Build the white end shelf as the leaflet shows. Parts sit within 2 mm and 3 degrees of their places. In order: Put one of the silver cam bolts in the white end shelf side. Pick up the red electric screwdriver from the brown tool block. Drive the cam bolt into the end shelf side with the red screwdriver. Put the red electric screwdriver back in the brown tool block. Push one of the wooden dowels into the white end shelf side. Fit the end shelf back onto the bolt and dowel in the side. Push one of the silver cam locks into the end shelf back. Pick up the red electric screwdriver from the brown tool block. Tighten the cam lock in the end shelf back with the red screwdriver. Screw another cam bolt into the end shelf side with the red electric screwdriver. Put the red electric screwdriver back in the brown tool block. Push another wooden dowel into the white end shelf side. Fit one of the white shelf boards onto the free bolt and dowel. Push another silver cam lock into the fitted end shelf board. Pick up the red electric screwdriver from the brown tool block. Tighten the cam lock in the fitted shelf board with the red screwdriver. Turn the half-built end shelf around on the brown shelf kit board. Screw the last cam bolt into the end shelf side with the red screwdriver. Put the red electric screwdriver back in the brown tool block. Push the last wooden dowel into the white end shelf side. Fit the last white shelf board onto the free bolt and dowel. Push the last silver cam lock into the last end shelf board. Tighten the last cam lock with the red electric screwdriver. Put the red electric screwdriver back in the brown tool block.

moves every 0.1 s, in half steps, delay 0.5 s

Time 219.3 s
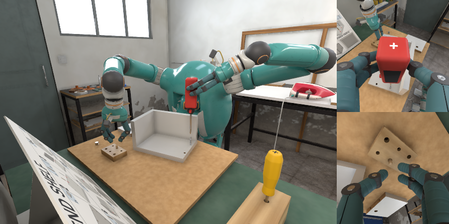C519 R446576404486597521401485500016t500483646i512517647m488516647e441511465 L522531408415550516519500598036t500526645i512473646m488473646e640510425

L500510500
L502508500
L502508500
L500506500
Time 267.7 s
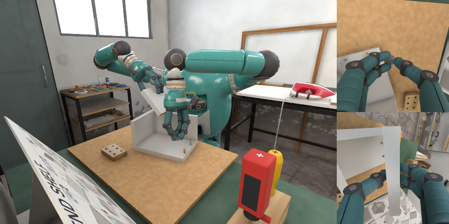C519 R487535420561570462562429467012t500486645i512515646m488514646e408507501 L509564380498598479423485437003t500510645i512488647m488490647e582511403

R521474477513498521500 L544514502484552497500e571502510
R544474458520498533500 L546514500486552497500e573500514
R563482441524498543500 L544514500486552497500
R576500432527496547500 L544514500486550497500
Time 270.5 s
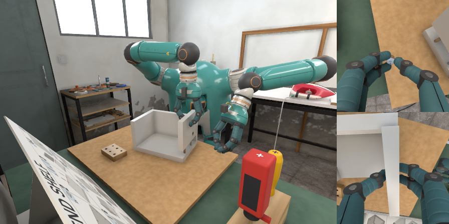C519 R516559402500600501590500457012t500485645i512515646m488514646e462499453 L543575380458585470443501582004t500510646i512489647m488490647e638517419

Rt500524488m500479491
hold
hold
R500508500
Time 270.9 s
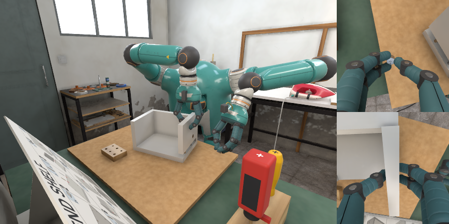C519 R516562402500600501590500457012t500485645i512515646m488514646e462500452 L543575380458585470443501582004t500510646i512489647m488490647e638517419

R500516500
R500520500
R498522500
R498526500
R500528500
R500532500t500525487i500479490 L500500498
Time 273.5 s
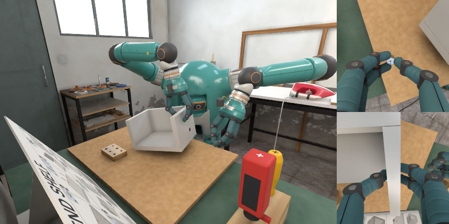C519 R507552406527595487586470459011t500486645i512515646m488515646e435499467 L537568385452585479460500592004t500510646i512489647m488490647e635515417

R430468534484500465500 L437436555500536500500e435476477
R430476534484500465500 L437440555500536500500e431476480
R434482532484500467500 L435442556500538500500e425476482
R447488525487500475500 L433452556500538500500
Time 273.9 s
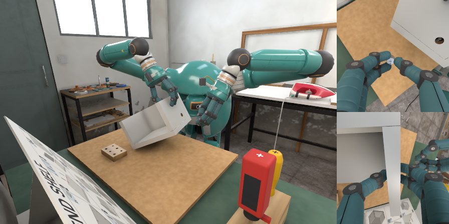C519 R495541412551582475574443464011t500486645i512515646m488515646e415505485 L525553397448585493488500599004t500510646i512489647m488490647e626511413

R463494518491500482500 L433462554500538500500
R482496509 L444484543502534500500
R494498502500500498500 L461504528502526502500
L481508513500514502500
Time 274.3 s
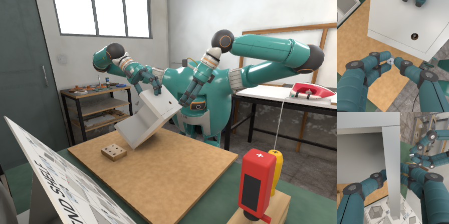C519 R481535419570563466557422473011t500486645i512515646m488515646e404513506 L511539409448585507515500599004t500510646i512489647m488490647e611506408

R500498500500500500500
R500498500
hold
L500502500
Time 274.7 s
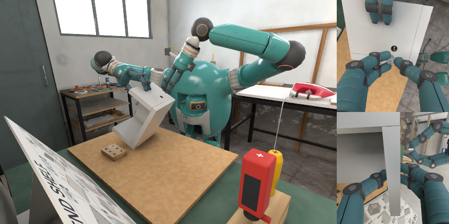C519 R474534422576553462548415478011t500486645i512515646m488515646e402516513 L498533420452585521540500592004t500510646i512489647m488490647e596505405

L498508500502496500500
L496514502504492500500
L496516502506492500500
L498514502504494498500
hold
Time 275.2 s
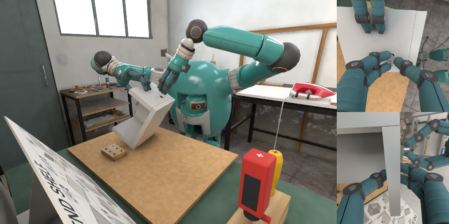C519 R475534422576553463548415478011t500486645i512515646m488515646e402516512 L496534421453585523544500590004t500510646i512489647m488490647e595506405

hold
L498502500
L496504500
L496506502
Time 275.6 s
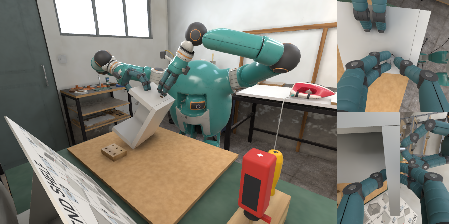C519 R475534422576553463548415478011t500486645i512515646m488515646e402516512 L495536421452585523540497592004t500510646i512489647m488490647e595507405

L498506502
hold
hold
hold
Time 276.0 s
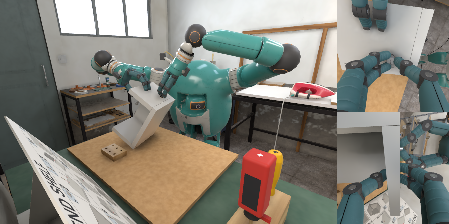C519 R475534422576553463548415478011t500486645i512515646m488515646e402516512 L495537421452585523539497592004t500510646i512489647m488490647e594507405

L500502502
hold
hold
L502500500t500497498i500503499m500502499
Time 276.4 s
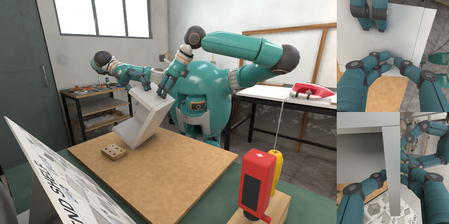C519 R475534422576553463548415478011t500486645i512515646m488515646e402516512 L495538421452585523539497592004t500510646i512489647m488490647e594507405

Lt500499500i500501500m500501500
Lt500501500i500499500m500499500
Lt500502500i500498500m500498500
Lt500503500i500497500m500496500
Lt500504500i500496500m500495500
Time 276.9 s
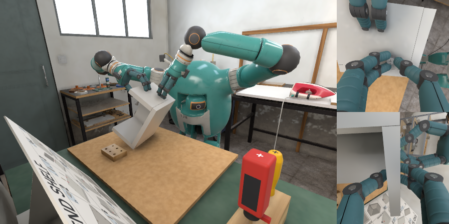C519 R475534422576553463548415478011t500486645i512515646m488515646e402516512 L495538422452585523539497592004t500510646i512488647m488490647e594507404

Lt500506500i500494500m500494500
Li500496500m500497500
L502494500i500500499
L506488498i500502500
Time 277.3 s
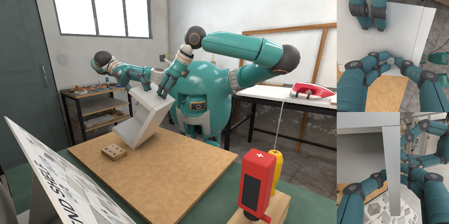C519 R475534422576553463548415478011t500486645i512515646m488515646e402516512 L495538422452585523539497592009t500513646i512486647m488487647e595507405

L508486494498498502500
L505488490496496504500t500500499
Rt500529484m500475488 L501492488492492504500
L495496486486490507500
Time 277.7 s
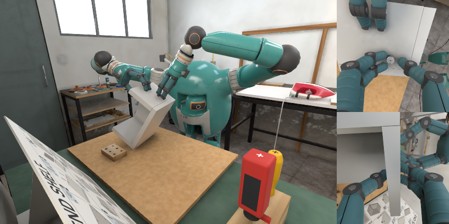C519 R475534422576553463548415478011t500486645i512515646m488515646e402516512 L495538422452585523539497592018t500518646i512482647m488484647e595507405

L493498484486490507500e510484507
L495498486488492505500
L498500492
L496506500496498502500
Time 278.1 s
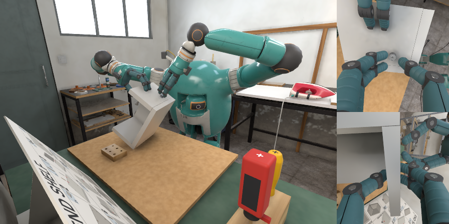C519 R475534422576553463548415478011t500486645i512515646m488514646e402516512 L496535419449584517535502594017t500518645i512484647m488484647e597506405

L494512502
L494512502500500500500
L494510502
L494510502t500500501
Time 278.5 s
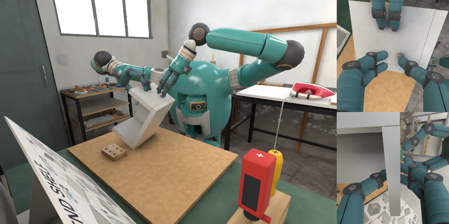C519 R475534422576553463548415478011t500486645i512515646m488514646e402516512 L495535416446584509530510595017t500518645i512484647m488484647e598504406

L494510504
L494510502
Rt500529484i500478490m500476489 L494510502
hold
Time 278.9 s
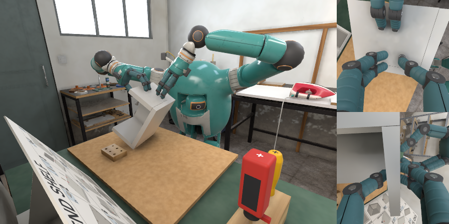C519 R475534422576553463548415478011t500486645i512515646m488514646e402516512 L494537417446584508530510595017t500518645i512484647m488484647e598504406

hold
Lt500503501
hold
L502494498t500512501i500492500m500492500
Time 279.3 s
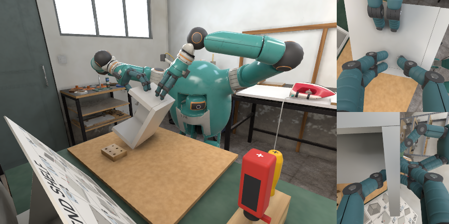C519 R474534422576553462548415477011t500486645i512514646m488514646e402516512 L493538417446584509530510595015t500516645i512484647m488484647e597505406

Rt500528485m500477489 L514478495t500523501i500484500m500484500
R508498498502500502500 L525464487500496502500t500530500i500477500m500477500
R522500491505500510500 L533456474500490506500t500524499i500475500m500475500
R539504482509500520500 L540458454500482508500t500513499
R553508475513500527500e526470429 L544466430499474512500
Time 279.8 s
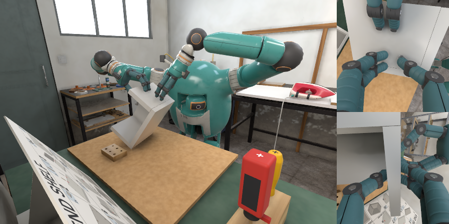C519 R474534422576553463548415477011t500486645i512515646m488514646e402516512 L493538417446584509531510595025t500523646i512480647m488480647e597505406

R563512471516500531500e537464414 L547474413499472514500
R566518468516500533500e549458409 L547478405499472514500
R564524469516500533500 L545480401501472512500
R563528471516500533500t500527485i500480490 L543482402501474512500
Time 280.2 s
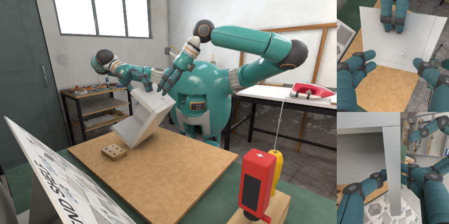C519 R480535420570562466556422473011t500486645i512514646m488514646e404514506 L501529409442581503521511597077t500549645i512455647m488454647e604503407

R561534471516500533500 L541484402499474512500
R559538473514500533500 L541486404499474512500e527504511
R555544475516500535500 L543488404499474512500
R553546475516500535500e594482429 L543488402499474512500
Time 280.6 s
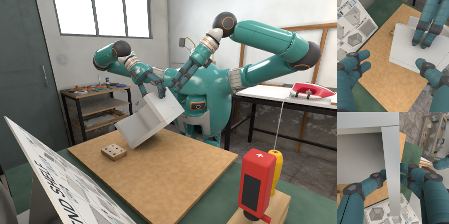C519 R494541413552581475573442465011t500486645i512514646m488514646e414506487 L511524389435575490499512599080t500549645i512453647m488452647e616505410

R549550477516500533500e595486439 L541490402499474512500
R543552480514500531500e595496445 L541492402499474512500
R535548484513500527500e586506453 L541496402499474512500
R525536489511500521500e566508468 L539496400499474512500
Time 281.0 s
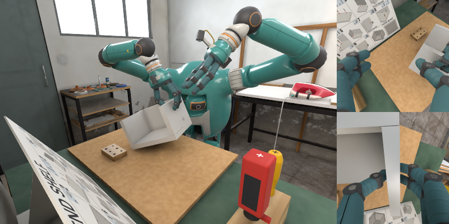C519 R504549408533593484584464460012t500486645i512514646m488514646e431501469 L518522370432570478481512598080t500549645i512453647m488452647e621507412

R516524493507500516500 L537496402499472512500
R512518495505500512500 L539502402499472512500
R506510498502500508500 L539506404499470514500
L539514406499468514500
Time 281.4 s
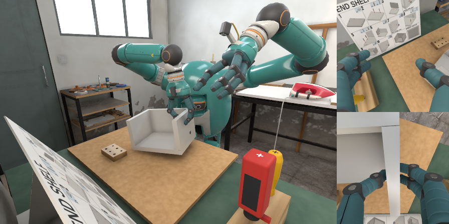C519 R514562403508600497590491457012t500486645i512514646m488514646e452500456 L529520345431563463460509591080t500549645i512453647m488452647e623509411

R502500500 L532522420499470514500
L521530447499476512500
L510524471498484508500
L505512490
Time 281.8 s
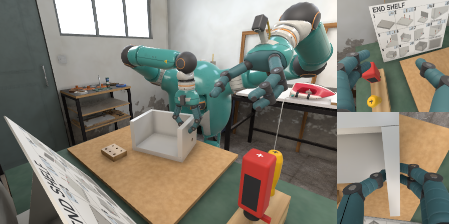C519 R515565402501600500590499457012t500486645i512514646m488514646e460502452 L537520324435556449441505581080t500549645i512453647m488452647e619512409

hold
hold
hold
L500522500500498500500
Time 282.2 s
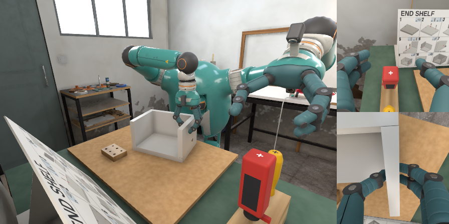C519 R515565402501600500590499457011t500485645i512514646m488514646e460502452 L541525314439551439430501571080t500549645i512452647m488452647e618515408

L500546500
L502556498
L502546498
L500528500
hold
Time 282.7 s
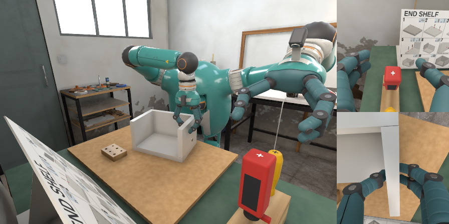C519 R515565402501600500590499457011t500485645i512514646m488514646e460502452 L542526314440551439429501571080t500549645i512452647m488452647e619516408

hold
L500500500
L500504500t500494500i500503499m500503499
L498520502t500488500i500511499m500511499
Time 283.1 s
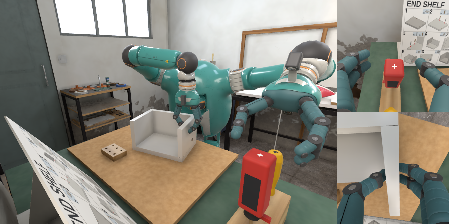C519 R515565402501600500590499457011t500485645i512514646m488514646e460502452 L542536314440551438429501570080t500549645i512452647m488452647e621520408

L496536502500500498500t500493500i500506500m500506500e504502500
L496544500t500491500i500507500m500507500
L498544500t500498500i500503500m500503500
L500544500t500492499i500507499m500507499
L500536500t500480496i500516498m500516498
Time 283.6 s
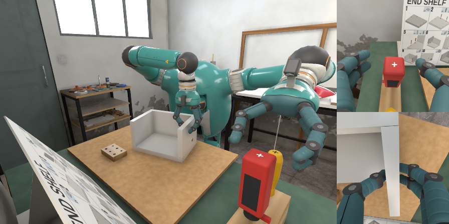C519 R515565402501600500590499457011t500485645i512514646m488514646e460502452 L542537314440551438429501570075t500546645i512454646m488454647e622520408

L500522500t500496500i500503500m500503500
Lt500506501i500496501m500497501
Rt500528485i500479491 Lt500512502i500493501m500493501
Lt500507501
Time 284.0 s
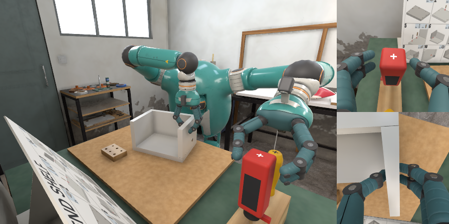C519 R516565402501600500590499457011t500485645i512514646m488514646e460502452 L541547314441551438429502570059t500538645i512462646m488462646e622522408

Lt500495500i500505500m500504500
Lt500488500i500512500m500512500
Lt500488500i500512500m500512500
Lt500496499i500503499m500503499
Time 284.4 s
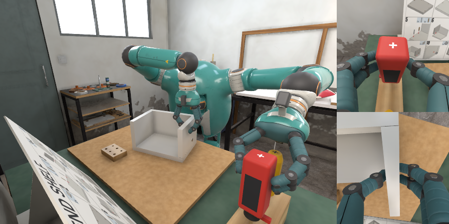C519 R516565402501600500590499457011t500486645i512514646m488514646e460502452 L541551314441551438429502570053t500535645i512465646m488466646e622523408

Lt500487496i500509498m500509498
Lt500475490i500518494m500518494
Lt500468486i500524492m500525492
Li500524492
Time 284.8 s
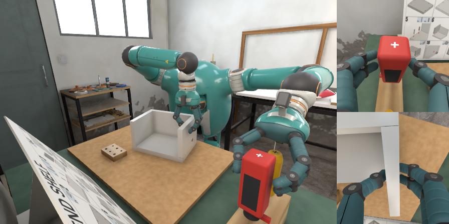C519 R515565402501600500590499457011t500486645i512514646m488514646e460502452 L541551314441551438429502570039t500529646i512472647m488472647e622523408

Lt500469486i500526491m500526491
hold
hold
R502504500 L500476500
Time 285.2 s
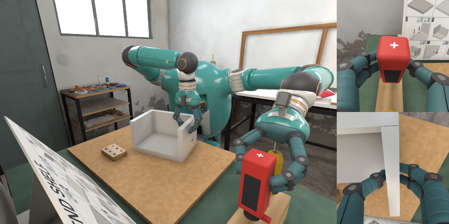C519 R515565402501600500590499457011t500486645i512514646m488514646e460502452 L541551314441552438429502570036t500526645i512473646m488473646e622523408

R502508500 L500452500
R502512500 L500430500
R502516500 L502426502
R502520500 L504418504504498502500
R502524500 L507422510512492505500
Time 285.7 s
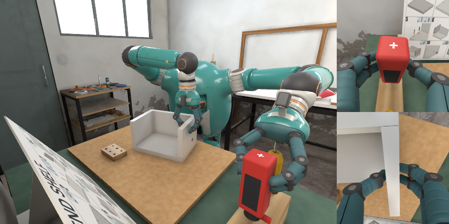C519 R516566402501600500590499457011t500485645i512514646m488514646e460502452 L541550314441552438429502570036t500526645i512473646m488473646e622523408

L515436525525484515500
L524454545537476522500
Rt500529484 L535480560543472524500
L540502570543472524500e556480537
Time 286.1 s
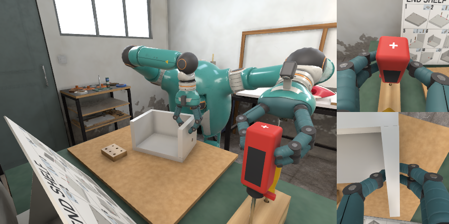C519 R516566402501600499590499457011t500486645i512514646m488514646e460502452 L541532315441552439428500569036t500526645i512473646m488473646e620518408

L542522576543472524500
L544534578543472526500
L542546580545472526500
L542552582545474524500
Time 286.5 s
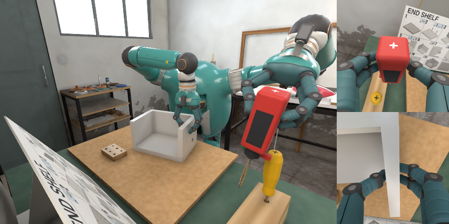C519 R516566402501600499590499457011t500486645i512514646m488514646e460502452 L547524326443559443419471551036t500526645i512473646m488473646e625512412

L540556580543474524500
L540560578541474524500
L538566578541476522500
L534568576541476522500
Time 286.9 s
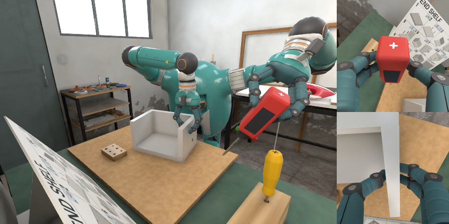C519 R516566402501600499590499457011t500486645i512514646m488514646e460502452 L556532343443565451419444520036t500526645i512473646m488473646e639511421

L530572573539476522500
L528576571539476520500
L524580567539476520500
L519582563537478520500
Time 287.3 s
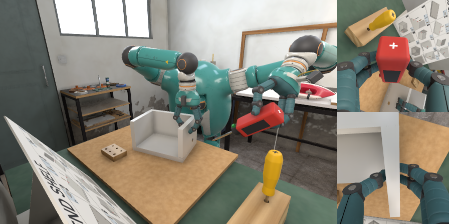C519 R516566402501600499590499457011t500486645i512514646m488514646e460502452 L563543359440569458428431490036t500526645i512473646m488473646e651512434

L511586557535478520500
L503584548533480518500
L496570532527486515500
L491552519519490509500
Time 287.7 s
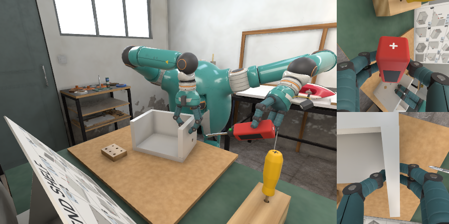C519 R516566402501600499590499457011t500486645i512514646m488514646e460502452 L568559375436569466444428458036t500526645i512473646m488473646e659512446

L492526506
L498508500
hold
hold
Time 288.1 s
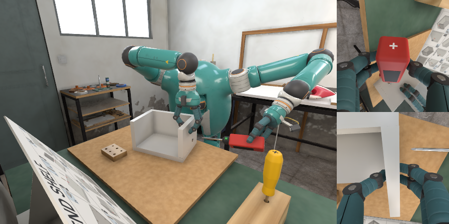C519 R516566402501600499590499457011t500486645i512514646m488514646e460502452 L569576386432568473461434435036t500526644i512473646m488473646e660512450

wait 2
L500500496500500502500
hold
L500500496
hold
Lt500470487m500527490
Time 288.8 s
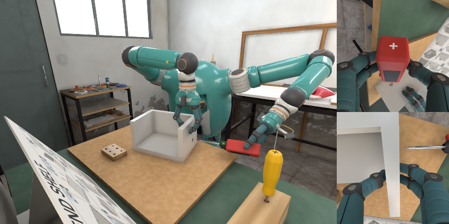C519 R516566402501600499590499457011t500486645i512514646m488514646e460502452 L568580387431568473463436432036t500526644i512473646m488473646e660512448

L498500500
L492500502
L484502503
L482502503
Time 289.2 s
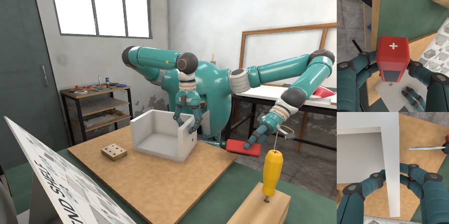C519 R516566402501600499590499457011t500486645i512514646m488514646e460502452 L568580387431567473464436432036t500526644i512473646m488473646e660512448

L486502503
L492500502
hold
L496500500
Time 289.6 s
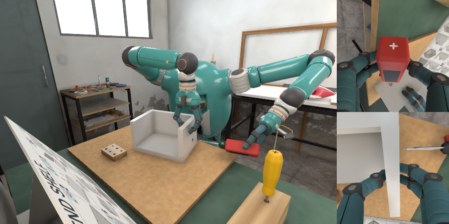C519 R516566402501600499590499457011t500486645i512514646m488514646e460502452 L566580388431567473464436432036t500526645i512473646m488473646e659513447

L494500500
L494500502
L494500502
L492500502
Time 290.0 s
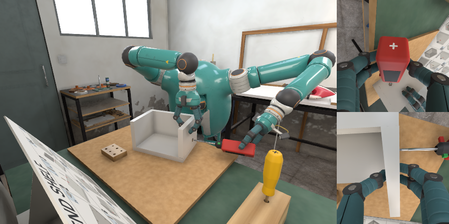C519 R516566402501600499590499457011t500486645i512514646m488514646e460502452 L564580388431567473464436432036t500526645i512473646m488473646e659513446

L490500503
L488500505
Rt500530483i500478490 L488500507
L488500505
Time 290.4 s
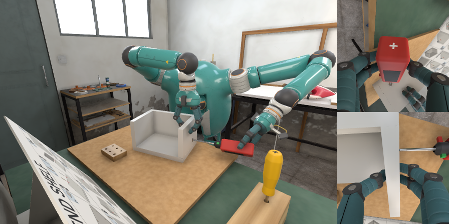C519 R516566402501600499590499457011t500486645i512514646m488514646e460502452 L564580389431567473464436432036t500526645i512473646m488473646e659513446

L486500505
hold
L486500507
hold
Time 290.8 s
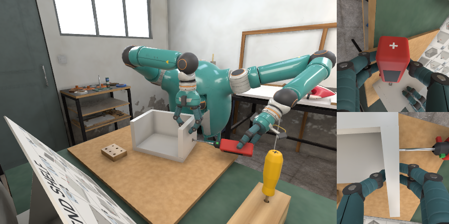C519 R516566402501600499590499457011t500486645i512514646m488514646e460502452 L563581389431568473464436432036t500526645i512473646m488473646e659513445

Rt500531482i500478490m500476489
hold
hold
hold
